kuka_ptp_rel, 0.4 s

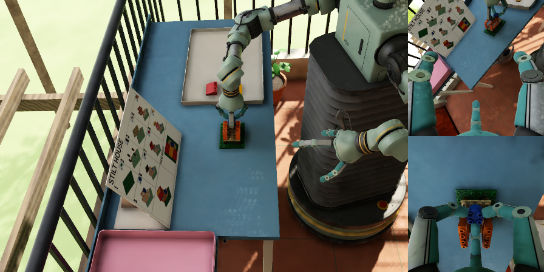R joints 75 13 -83 80 -142 111 77, 538 -30 56, 1 -1 -100, -68 73 -2, 26, tips 0 -23 132, 18 10 132, -18 9 132. L joints -10 67 43 129 -108 95 -131, 386 367 279, 57 -51 -64, -68 -73 -2, 142, tips 0 82 147, 71 -41 147, -71 -41 147. Torso joints 303. Base. Camera 805 1111 1332, -9 -65 -76, -97 23 -9

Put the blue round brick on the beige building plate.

R: PTP_REL {A1 -0.46, A2 -0.06, A3 -0.11, A4 -0.29, A5 -0.15, A6 -0.51, A7 0.08}
R: GRIP(11.0)
L: PTP_REL {A1 0.02, A2 0.02, A3 -0.05, A4 -0.03, A5 0.01, A6 -0.03, A7 0.00}
